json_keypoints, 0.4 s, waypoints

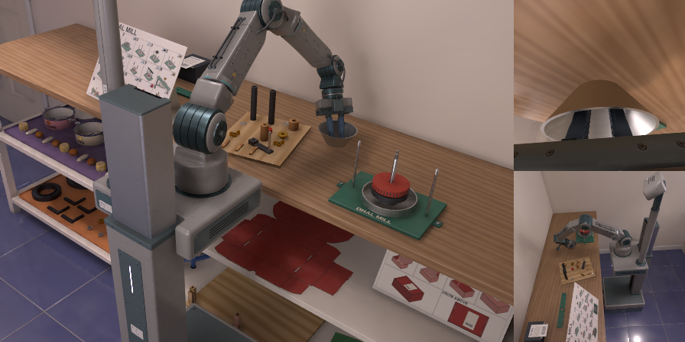R 556 -138 77, -35 -42 -84, 76 -65 0, 23. Base. Camera -876 -844 929, 69 49 -53, 60 -80 4
{"arm": {"points": [598.6, -87.7, 177.7, 539.8, -124.2, 77.3, 572.6, -152.1, 77.5]}, "base": [0.0, 0.0, 0.000]}

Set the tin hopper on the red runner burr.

{"arm": {"points": [572.6, -137.0, 254.6, 522.2, -180.9, 154.4, 537.6, -194.0, 154.5]}, "base": [-0.1, 0.0, 0.000]}
